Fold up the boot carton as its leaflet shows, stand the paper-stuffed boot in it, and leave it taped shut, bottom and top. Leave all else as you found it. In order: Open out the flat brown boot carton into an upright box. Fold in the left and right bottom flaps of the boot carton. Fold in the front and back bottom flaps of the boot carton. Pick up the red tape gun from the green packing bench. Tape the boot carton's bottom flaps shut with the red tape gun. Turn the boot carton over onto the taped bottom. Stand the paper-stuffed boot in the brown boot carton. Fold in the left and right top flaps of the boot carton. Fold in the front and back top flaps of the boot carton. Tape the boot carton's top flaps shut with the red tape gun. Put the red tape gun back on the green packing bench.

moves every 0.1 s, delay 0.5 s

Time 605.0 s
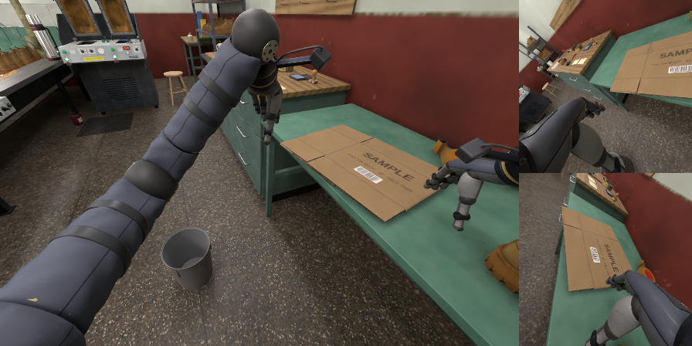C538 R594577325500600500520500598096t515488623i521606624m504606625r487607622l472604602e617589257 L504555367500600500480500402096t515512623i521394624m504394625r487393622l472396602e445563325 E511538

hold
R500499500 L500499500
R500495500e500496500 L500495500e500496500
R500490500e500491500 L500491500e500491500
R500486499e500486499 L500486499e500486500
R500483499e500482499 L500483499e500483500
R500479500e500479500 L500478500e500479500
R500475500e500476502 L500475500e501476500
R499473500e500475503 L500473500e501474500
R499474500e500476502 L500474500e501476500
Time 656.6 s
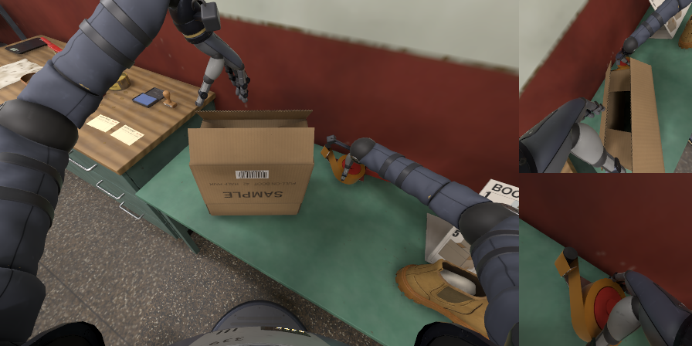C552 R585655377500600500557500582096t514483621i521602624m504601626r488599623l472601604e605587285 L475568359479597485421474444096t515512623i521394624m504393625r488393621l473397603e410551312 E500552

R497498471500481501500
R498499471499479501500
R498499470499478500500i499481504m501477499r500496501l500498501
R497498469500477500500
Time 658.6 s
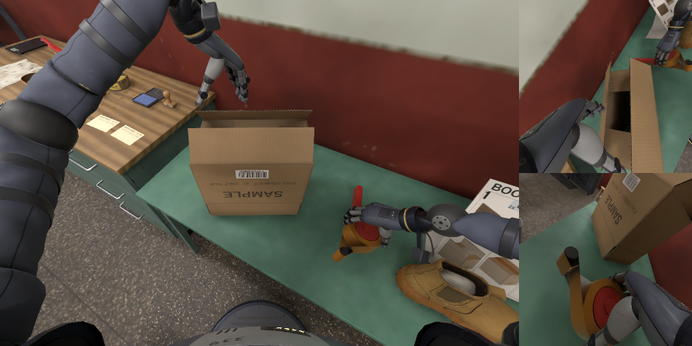C552 R576652310500600500419500558096t517484621i521605624m504602626r487599623l473591608e633559244 L475568359479597485421474444096t515512623i521394624m504393625r488393621l473397603e410551312 E500552

R486499480500475500500
R486499481500476500500
R487498483499478500500e497504512
R485498486499479500500
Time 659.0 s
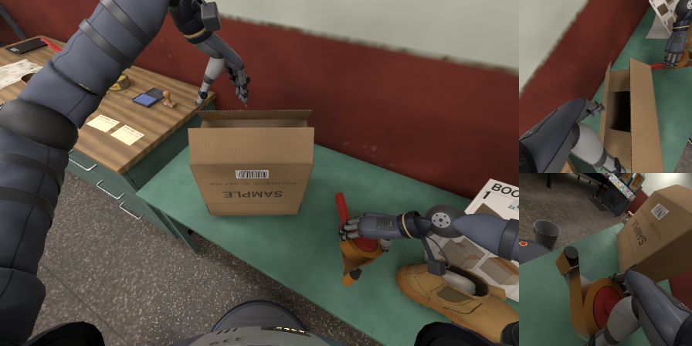C552 R571652302500600500404500530096t517484621i522604624m504602626r488599623l473591609e633559244 L475568359479597485421474444096t515512623i521394624m504393625r488393621l473397603e410551312 E500552

R484499489500481500500
R481500492500482500500
R475499497500484500500
R469499502500485500500
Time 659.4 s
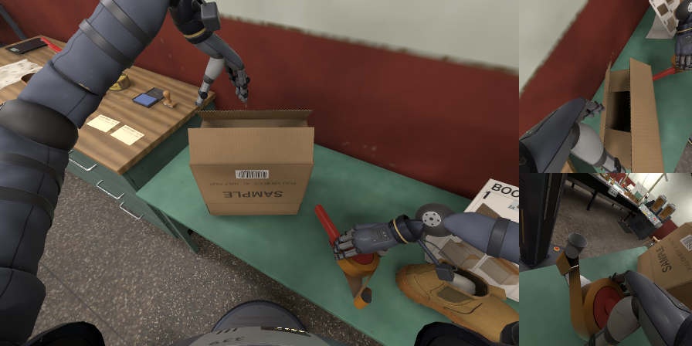C552 R566652293500600501400500494096t517484621i522604624m504602626r488599623l473591609e633562247 L475568359479597485421474444096t515512623i521394624m504393625r488393621l473397603e410551312 E500552

R461500509500488500500
R456501517500492500500
R457504519500495500500
R463509517500496501500
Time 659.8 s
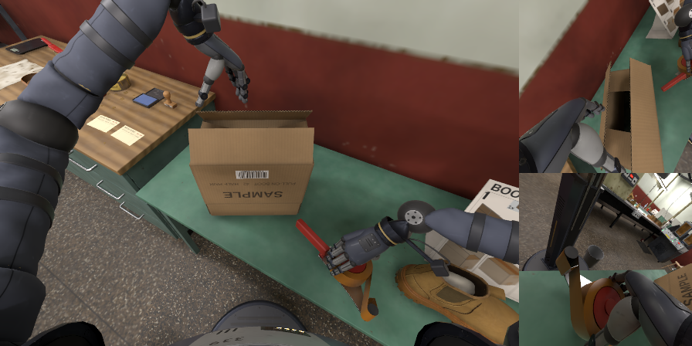C552 R559653288500600500406500465096t517484621i522604624m505602626r488599623l473591609e630566253 L475568359479597485421474444096t515512623i521394624m504393625r488393621l473397603e410552312 E500552

R477515511e480515521
R490520504e487511511
R498524501501500500500
R499525499
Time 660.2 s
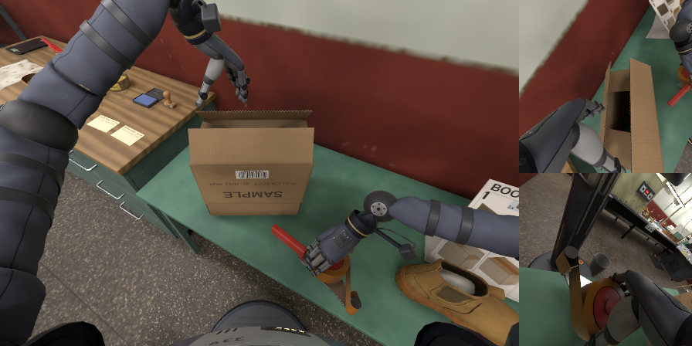C552 R543653292500600500414500449096t517484621i522604624m505602626r488598623l473591609e623576268 L475568359479597485421474444096t515512623i521394624m504393625r488393621l473397603e409552312 E500552

R501517499
R501513499t499533504i497478504m501480499r501499500
hold
hold
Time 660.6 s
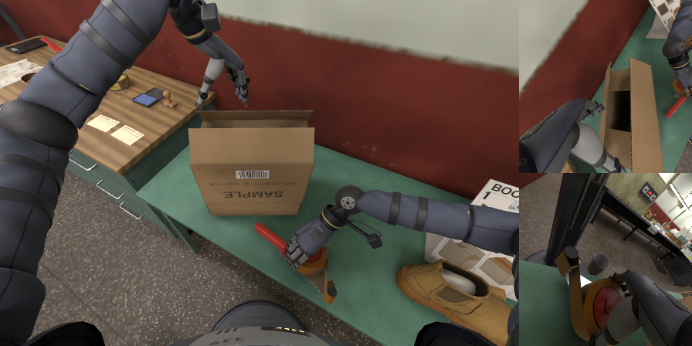C552 R533660297500600499416500446096t517484621i522604624m505602626r488599623l473591609e614583277 L475568359479597485421474444096t515512623i521394624m504393625r488393621l473397603e410552312 E500552

Rt499525504i497484503m501485500
Rt499508503i499494502m500495501r500499500
Rt500499499i500500501m500500501r500501500
Rt500499500m500502501r500502500l500502499
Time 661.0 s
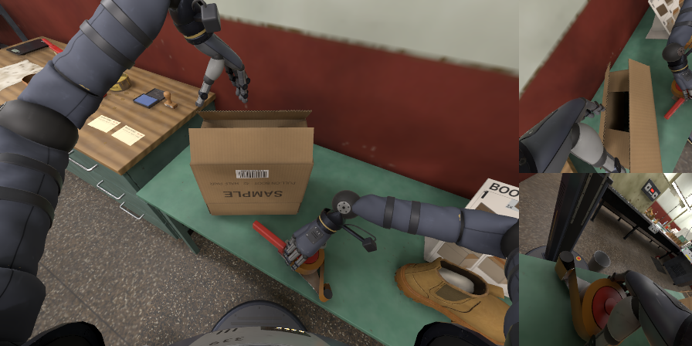C552 R532664299500600502416501446096t516484621i524604624m503602626r487599623l473591609e613585278 L475568359479597485421474444096t515512623i521394624m504393625r488393621l473397603e410552314 E500552

Rt501503502i500502500m500504500r500504500l500504499
R502508499t501506504i500501500m500504499r500505500l500505498
Rt500502500i498509495m500511494r500511495l499516491
Rt499495495i497514489m501514491r501517490l499524484
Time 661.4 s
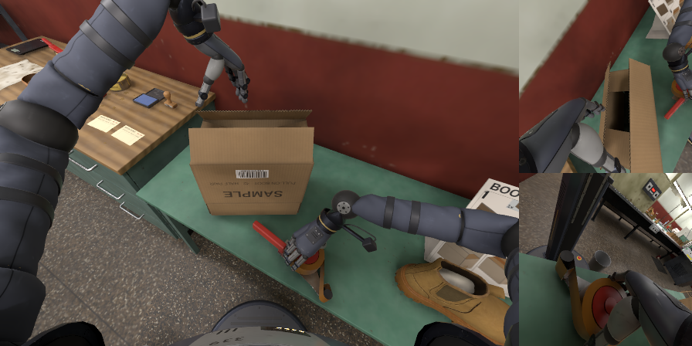C552 R532664298500600503416502445096t517483621i524605624m503603625r487600622l473591608e613585278 L475568359479597485421474444096t515512623i521394624m504393625r488393621l473397603e410552313 E500552

Rt499496494i496514488
Rt500498496i498507494m501509494r501509494
Rt500502498i499501499r500506496l499504496
Rt498501500m500503498
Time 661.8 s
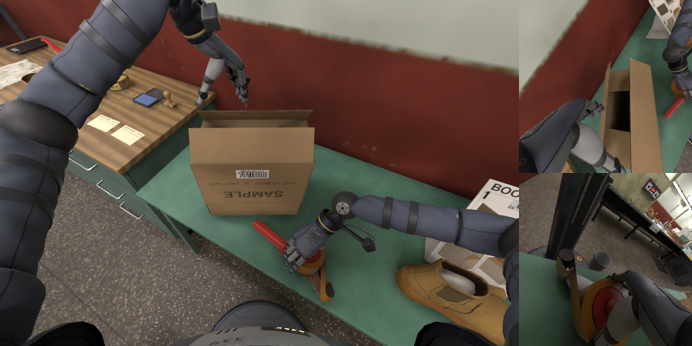C552 R532665298501600502416501445096t516475618i525611622m503606626r487604622l473594607e613585278 L475568359479597485421474444096t515512623i521394624m504393625r488393621l473397603e410552313 E500552

Rt498502501
Ri500499501
hold
hold
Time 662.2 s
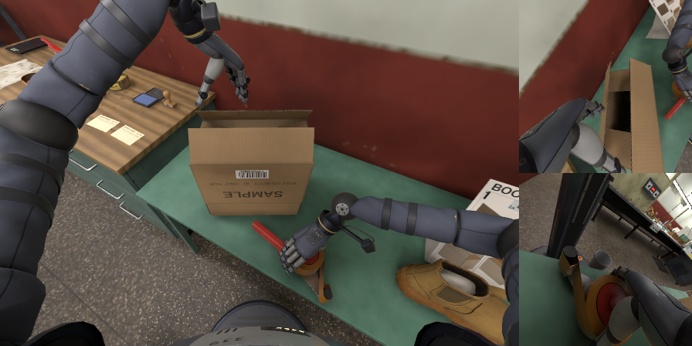C552 R532666297501600501416501445096t516467610i521625611m504620616r488620613l472617592e612586277 L475568359479597485421474444096t515512623i521394624m504393625r488393621l473397603e410551312 E500552

Rt499500500
Rt499499500
Rt499498499
Rt500498499
Rt501501501
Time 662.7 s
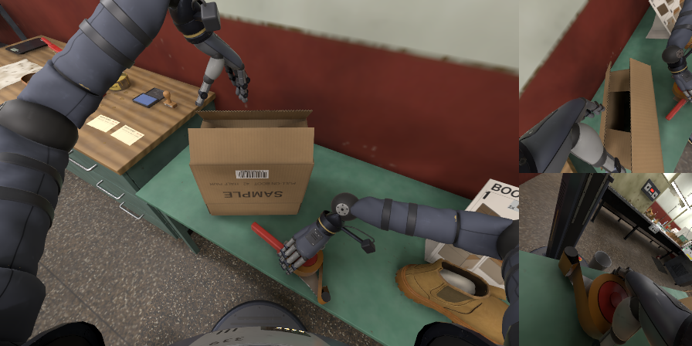C552 R532667297500600500416500446096t514468610i521623613m504623614r488624610l471619590e612586277 L475568359479597485421474444096t515512623i521394624m504393625r488393621l473397603e410551313 E500552

Rt501502502
hold
Rt501502502
R500497500t501502502
R500484500
R500470500
R500463500
R500463500
R500463500
R500465500e506483502
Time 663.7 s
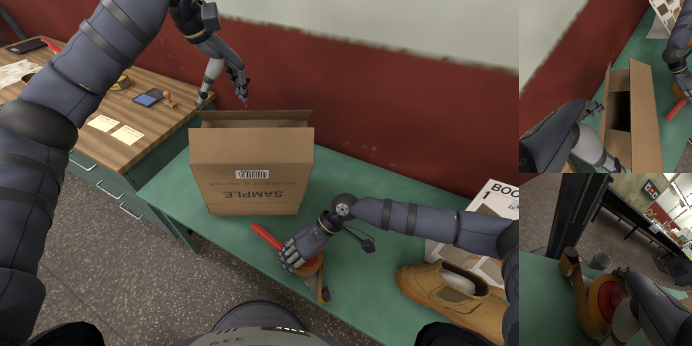C552 R532666297500600500416500445096t515470612i521623613m504623614r488624610l471619590e612586277 L475568359479597485421474444096t515512623i521394624m504393625r488393621l473397603e410552312 E500552

R500479499
R500493500
hold
hold
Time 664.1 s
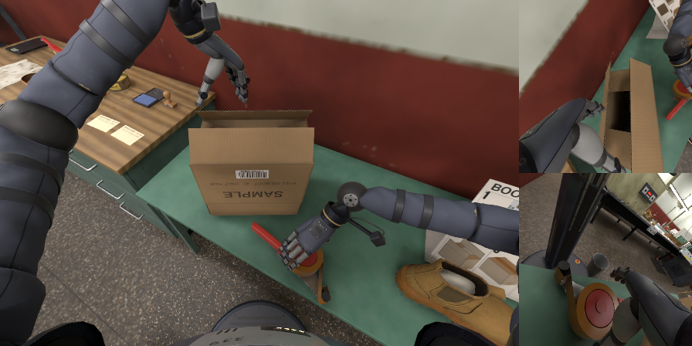C552 R532652297500600501416500445096t515471613i521623613m504623614r488624610l471619590e616580277 L475568359479597485421474444096t515512623i521394624m504393625r488393621l473397603e410552313 E500552

R505495501500504501500 L508496476500498498500t500496501i500507501m500505500r500505500l500504502
R510490502500509502500 L516493452499496496500t500488501i500515501m500513500r500513500l500510505
R514488501501511503500 L519492441499496496500i500514500m500513500r500513500l500510505
R515488501501512503500 L519492442498495496500t500487500i500512500m500513500r500512500l500511503
